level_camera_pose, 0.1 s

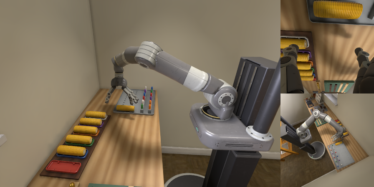R -147 530 978, -2 98 -20, 99 0 -12, 152, tips 0 -91 176, 30 125 157, 0 89 178, -30 125 157. Base. Camera 660, 0 43 90, 100 -1 0
R463632494498598480599500488152t500500500i500500500m500500500r500500500 B500500500

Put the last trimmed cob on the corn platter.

R469634507498599484599500488152t500499501
